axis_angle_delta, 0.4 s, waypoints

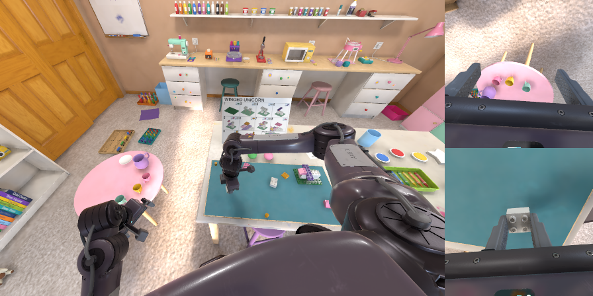R 425 -189 69, 0 0 -100, -99 16 0, 30. L 395 187 157, 27 -3 -96, -56 81 -18, 110. Base. Head -22 48. Camera 128 -30 731, 62 -25 -75, -38 -93 0

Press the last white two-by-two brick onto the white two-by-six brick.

right position: -2.9 -15.4 4.8; rotation: -0.05 0.01 -1.00 5.4; gripper: 0.1
left position: 0.0 -0.1 0.0; rotation: 0.97 0.25 0.05 0.1
base: 0.0 0.0 0.0
head: -0.1 0.1
